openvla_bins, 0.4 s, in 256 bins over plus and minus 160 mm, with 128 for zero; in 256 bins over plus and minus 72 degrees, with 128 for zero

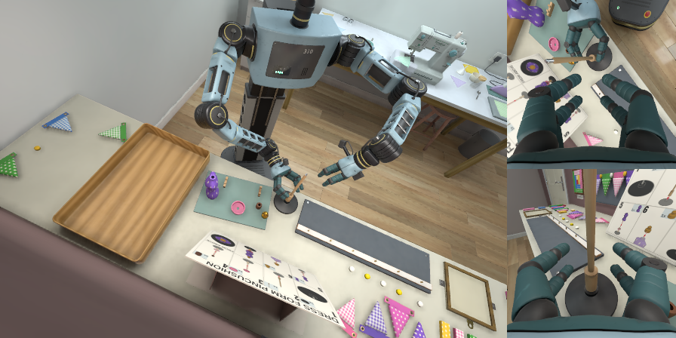R 161 96 953, 47 86 -21, -85 37 -39, 58, tips 19 -37 131, 19 37 131, -19 37 131, -19 -37 131. L 268 34 829, -54 44 72, 76 -11 64, 27, tips 19 22 131, 19 -22 131, -19 -22 131, -19 22 131. Base. Camera 937, 16 -51 -85

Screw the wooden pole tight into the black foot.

122 141 153 145 117 129 134 128 128 128 128 128 128 128 128 128 128 128 128 91 122 107 130 149 109 63 128 128 128 128 128 128 128 128 128 128 128 128 128 128 128
